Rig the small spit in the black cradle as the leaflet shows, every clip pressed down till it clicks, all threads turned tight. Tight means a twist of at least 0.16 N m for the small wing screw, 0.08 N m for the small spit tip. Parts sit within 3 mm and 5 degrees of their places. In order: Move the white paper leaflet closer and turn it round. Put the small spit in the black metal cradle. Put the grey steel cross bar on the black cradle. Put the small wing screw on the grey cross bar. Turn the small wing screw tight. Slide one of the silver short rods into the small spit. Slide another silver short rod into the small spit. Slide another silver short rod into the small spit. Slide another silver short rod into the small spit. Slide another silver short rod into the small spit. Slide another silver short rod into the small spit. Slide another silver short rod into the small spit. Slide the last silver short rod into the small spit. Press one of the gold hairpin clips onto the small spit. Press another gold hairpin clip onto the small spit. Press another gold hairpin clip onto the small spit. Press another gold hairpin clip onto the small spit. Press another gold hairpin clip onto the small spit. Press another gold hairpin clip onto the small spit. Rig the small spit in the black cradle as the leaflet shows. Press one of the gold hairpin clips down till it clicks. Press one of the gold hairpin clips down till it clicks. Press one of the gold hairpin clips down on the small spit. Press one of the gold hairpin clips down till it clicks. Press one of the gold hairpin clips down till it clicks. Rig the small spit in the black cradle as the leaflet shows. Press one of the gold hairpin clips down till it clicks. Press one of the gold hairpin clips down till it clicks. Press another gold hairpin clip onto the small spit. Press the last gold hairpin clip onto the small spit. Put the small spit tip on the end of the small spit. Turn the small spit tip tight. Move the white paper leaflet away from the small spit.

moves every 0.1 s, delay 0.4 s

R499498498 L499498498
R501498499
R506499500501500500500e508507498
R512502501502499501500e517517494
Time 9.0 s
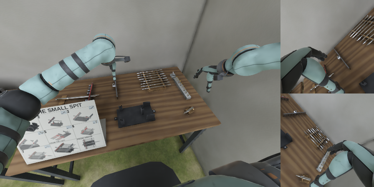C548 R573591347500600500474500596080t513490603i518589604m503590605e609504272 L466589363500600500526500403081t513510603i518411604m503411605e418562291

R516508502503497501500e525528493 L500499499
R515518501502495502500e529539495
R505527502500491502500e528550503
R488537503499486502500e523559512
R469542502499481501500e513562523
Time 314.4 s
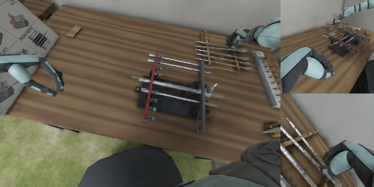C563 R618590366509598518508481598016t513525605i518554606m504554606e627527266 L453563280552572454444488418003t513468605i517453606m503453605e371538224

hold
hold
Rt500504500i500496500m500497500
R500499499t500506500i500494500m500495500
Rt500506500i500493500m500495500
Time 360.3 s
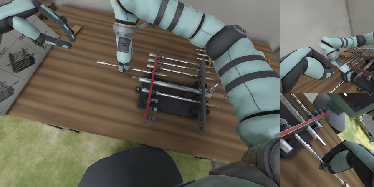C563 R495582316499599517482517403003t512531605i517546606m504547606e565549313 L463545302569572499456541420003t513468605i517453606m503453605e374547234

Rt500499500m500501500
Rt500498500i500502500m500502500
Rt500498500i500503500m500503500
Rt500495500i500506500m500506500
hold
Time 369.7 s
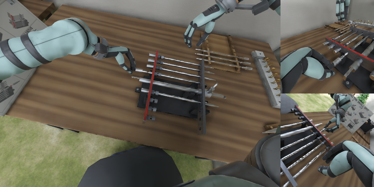C563 R555566335510598483401510498017t513525604i517554606m504554606e615531286 L499584315551577461448492415003t513468605i518453605m503453605e404555270

L504498498
Li500498501
hold
L501498497i500496502
hold
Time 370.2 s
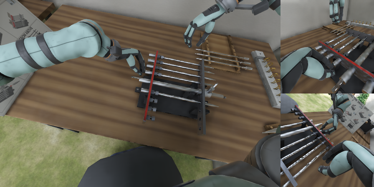C563 R555566335510598483401510498017t513525604i517554606m504554606e615531286 L507584314551577462448492415002t513468605i518455604m503453605e409554273

Li500495502
L500498498
L499497499i501494502
L497495500
L495493501
L495489502
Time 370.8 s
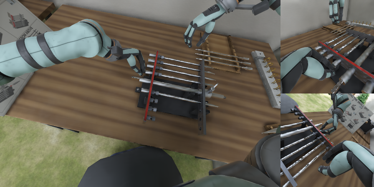C563 R555566334510598483401510498017t513525604i517554606m504554606e615531286 L508584314551577462448492415002t513468605i517455605m503453605e409554274

L495487502i500501499
L497488502i500503499
L498491501
L499495499
hold
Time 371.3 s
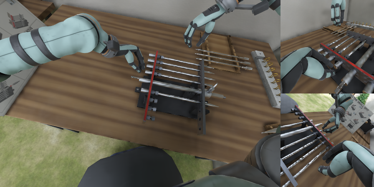C563 R555566335510598483401510498017t513525604i517554606m504554606e615531286 L506580315551577461448492415005t513468605i518450607m503453605e408552273

hold
L499498499
hold
L498498498
L496499497
L494501497
L493504497
L496508497
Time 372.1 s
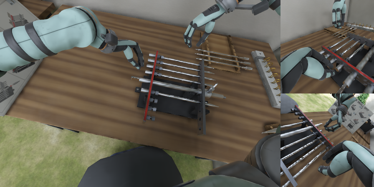C563 R555566335510598483401510498017t513525604i517554606m504554606e615531286 L505578316551577461448492415003t513468605i518453606m503453605e408551274

L501512497
L504511497
L506507497
L507503497
L505500498
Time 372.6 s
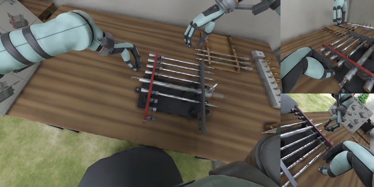C563 R555566335510598483401510498017t513525604i517554606m504554606e615531286 L503580315551577461448492415003t513468605i518453606m503453605e406552272

L502499498
hold
hold
L499498499
hold
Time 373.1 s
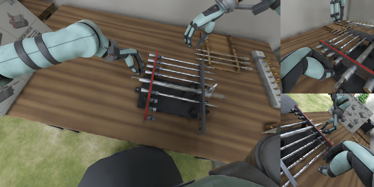C563 R555566335510598483401510498017t513525604i517554606m504554606e615531286 L506584314551577461448492415003t513468605i518453606m503453605e408555273

hold
L501498498
L502498498
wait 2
L501498498
L502498498
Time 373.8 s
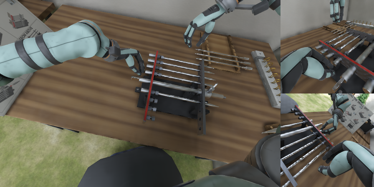C563 R555566335510598483401510498017t513525604i517554606m504554606e615531286 L507584314551577461448492415003t513468605i518453606m503453605e408555273

L503498498
L503498498
hold
L502498497i500496501
hold
